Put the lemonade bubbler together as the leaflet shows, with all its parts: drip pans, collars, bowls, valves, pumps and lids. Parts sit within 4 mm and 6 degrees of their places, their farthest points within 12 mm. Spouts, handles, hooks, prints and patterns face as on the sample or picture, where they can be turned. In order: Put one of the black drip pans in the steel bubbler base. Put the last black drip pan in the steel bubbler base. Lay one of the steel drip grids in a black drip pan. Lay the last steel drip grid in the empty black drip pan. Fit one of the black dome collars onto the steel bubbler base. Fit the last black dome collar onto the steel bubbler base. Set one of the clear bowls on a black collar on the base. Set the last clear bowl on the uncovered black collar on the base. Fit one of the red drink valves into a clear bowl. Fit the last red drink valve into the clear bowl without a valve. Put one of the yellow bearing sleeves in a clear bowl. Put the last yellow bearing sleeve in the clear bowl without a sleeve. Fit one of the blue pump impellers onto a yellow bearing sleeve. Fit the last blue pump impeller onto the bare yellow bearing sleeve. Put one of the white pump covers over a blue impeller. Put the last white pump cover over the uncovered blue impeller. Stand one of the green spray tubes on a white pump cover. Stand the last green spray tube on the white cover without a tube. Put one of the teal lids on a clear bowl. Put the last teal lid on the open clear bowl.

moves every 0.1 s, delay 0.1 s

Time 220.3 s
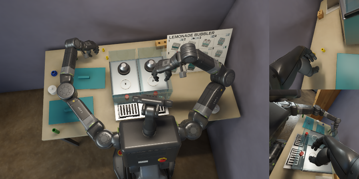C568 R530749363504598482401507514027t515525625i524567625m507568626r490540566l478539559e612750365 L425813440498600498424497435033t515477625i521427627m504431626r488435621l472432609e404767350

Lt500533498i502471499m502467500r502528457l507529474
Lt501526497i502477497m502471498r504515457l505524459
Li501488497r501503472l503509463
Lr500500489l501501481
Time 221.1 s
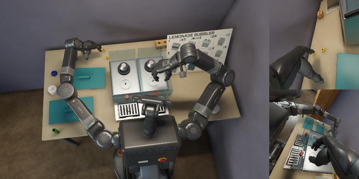C568 R530749363504598482401507514027t515525625i524567625m507568626r490540566l478539559e612750365 L426813440498600498424497435096t516510624i524400626m506396625r490459566l479461560e404767350

L525501503500503500500t499485501m500512500
L538513505500504500500t500488500i500509499m500512500
L542521506500504500500t500488500i500510500m500512500
L538520506500503500500t500487500i500511500m500512500
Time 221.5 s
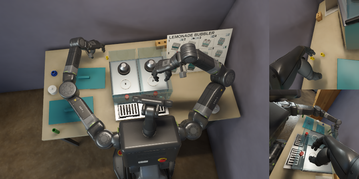C568 R530749363504598482401507514027t515525625i524567625m507568626r490540566l478539559e612750365 L437816441498600498421497439068t515495624i524412625m506410625r490459566l478461560e408769354

L525516503500502500500t500488500i500512500m500512500e512506509
L511511501t500490500i500512500m500512500
L502505499t500491500i500512500m500512500
Lt500491500i500505500m500505500
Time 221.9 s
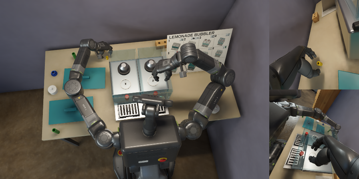C568 R531749363504598482401507514027t515525625i524567625m507568626r490540566l478539559e612750365 L446823443497600497420496441036t515479625i524429626m506428625r490459566l478461560e411771356

L500499499t500497500i500505500m500505500
Lt500496500
Lt501494499i500505499m500504499l500500499
Lt500499500i500501500m500501500l501500500
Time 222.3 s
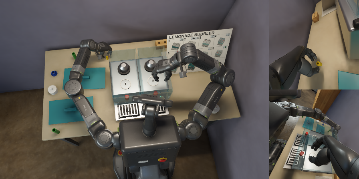C568 R530749363504598482401507514027t515525625i524567625m507568626r490540566l478539559e612750365 L446823443497600497420496441024t515473624i524434625m506433625r490459566l478461560e411771356

Lt499500500
Lt500501500
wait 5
L499506498
L499513498
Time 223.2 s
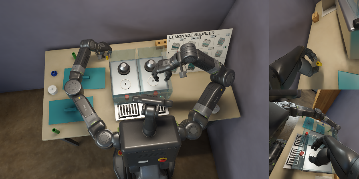C568 R530749363504598482401507514027t515525625i524567625m507568626r490540566l478539559e612750365 L446823443497600498420497441024t515472624i524434626m506433625r490459566l479461560e411772356

L499517498
L500514499t500498500i500503500m500503500
L500508499i500502499m500502499
L500502499t500495499i500504499m500503499r500500497l500500498
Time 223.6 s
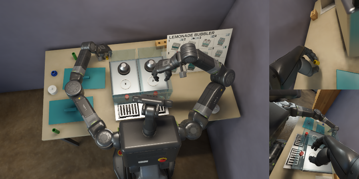C568 R530749363504598482401507514027t515525625i524567625m507568626r490540566l478539559e612750365 L446830443497600497420496441021t515471624i524435626m506435625r490459566l479461560e411775356

Lt500501500i500501500m500501500r500501500l499500500
Lt500497499i500502500m500502500r500500499l500500499
Lt500501501i500501501m500501501r500500502l500500501
Lt500497500i500504500m500504500
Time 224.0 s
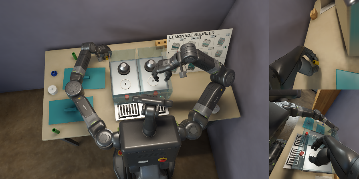C568 R530749363504598482401507514027t515525625i524567625m507568626r490540566l478539559e612750365 L445830443497600498420496441016t515469624i524438625m506437625r491460565l479461559e411775356

Lt500497501i500505500m500504500
Lt500496500i500506500m500505500
Lt500501500i500503500m500505500
Lt500498499m500501499
